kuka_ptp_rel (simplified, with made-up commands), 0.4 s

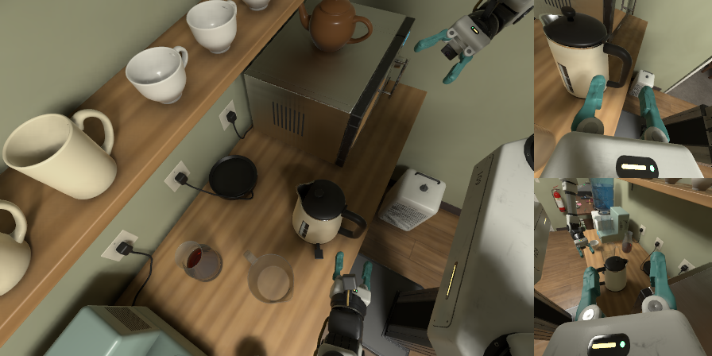R joints 18 38 -44 125 -114 -113 172, 312 -291 470, 41 89 -19, 89 -34 32, 72. L joints 38 74 7 126 -104 -55 159, 270 88 214, 18 -91 -37, -98 -18 -2, 48. Torso joints 980. Camera 354 248 837, 29 -36 -89, -86 -51 -7

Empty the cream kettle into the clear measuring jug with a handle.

R: PTP_REL {A1 0.01, A2 0.00, A3 -0.02, A4 0.10, A5 -0.06, A6 0.02, A7 -0.13}
L: PTP_REL {A1 -6.40, A2 8.18, A3 3.07, A4 -8.18, A5 1.18, A6 3.70, A7 4.54}
